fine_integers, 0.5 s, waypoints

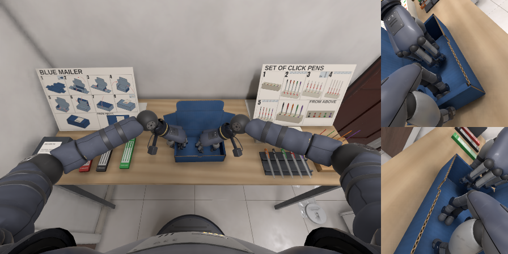R 460 -77 17, 6 0 -100, 0 100 0, 30, tips 15 23 124, 23 68 124, 6 69 125, -10 41 61, -21 40 55. L 465 61 40, 8 9 -99, -9 99 8, 10, tips 15 -32 124, 23 -58 124, 6 -57 124, -10 -40 64, -21 -39 58. Base. Head 0 54. Camera 118 1 672, 59 0 -81, 0 -100 0
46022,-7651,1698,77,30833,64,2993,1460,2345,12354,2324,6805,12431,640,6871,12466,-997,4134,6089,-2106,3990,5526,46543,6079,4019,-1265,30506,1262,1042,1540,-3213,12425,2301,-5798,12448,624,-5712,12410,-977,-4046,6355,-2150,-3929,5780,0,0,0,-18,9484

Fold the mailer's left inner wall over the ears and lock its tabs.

45815,-8135,-314,28,30916,32,1257,1562,3122,12280,2328,6593,12471,639,6624,12422,-991,4171,5758,-2123,4066,5311,46852,5933,5023,-1278,30552,1169,1929,1515,-2942,12378,2382,-6477,12521,625,-6456,12475,-971,-4053,6624,-2154,-3934,5909,-4,0,-16,-20,9479
